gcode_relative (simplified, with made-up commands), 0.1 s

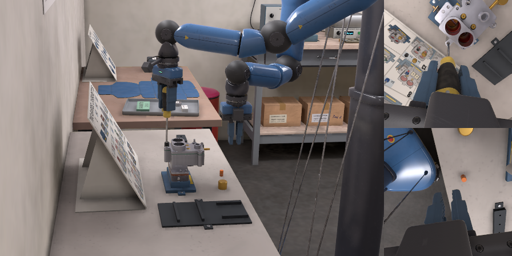R 388 -72 132, 0 -1 -100, 94 -33 0, 14. L 608 -116 259, 1 0 -100, -21 98 0, 31. Base. Camera 1352 1522 746, -43 -85 -30, -89 45 2

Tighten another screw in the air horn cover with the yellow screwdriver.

T2 G91 G1 X-1.0 Y0.0 Z0.0 A0.0 B-0.5 C1.6 S0.0
